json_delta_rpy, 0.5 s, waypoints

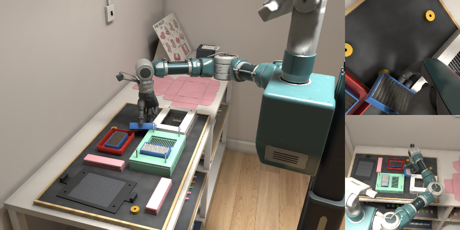R 599 -175 65, -21 56 -80, 19 -78 -59, 53, tips 15 12 125, 24 79 126, 6 80 125, -10 40 66, -21 39 60. Base. Camera 20 855 743, 35 -81 -48, -91 -41 2

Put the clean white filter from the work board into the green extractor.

{"arm": {"position": {"x": 0.4, "y": 0.4, "z": 3.8}, "grip": 0.36, "thumb": {"thumb_x": 1.1, "thumb_y": 15.6, "thumb_z": -2.1}, "index": {"index_x": -0.9, "index_y": -6.2, "index_z": -1.4}, "middle": {"middle_x": 0.0, "middle_y": -8.2, "middle_z": -1.8}, "ring": {"ring_x": 0.0, "ring_y": 0.0, "ring_z": -4.7}, "little": {"little_x": 1.2, "little_y": 0.3, "little_z": -4.7}}}
